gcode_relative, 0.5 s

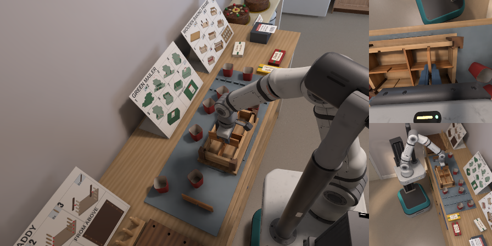R 238 383 124, 0 -1 -100, -97 23 0, 5. Base. Camera -346 292 1033, 56 26 -79, 23 -96 -15

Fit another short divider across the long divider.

G91 G1 X0.0 Y0.0 Z-12.0 A0.0 B0.0 C0.0 S0.3
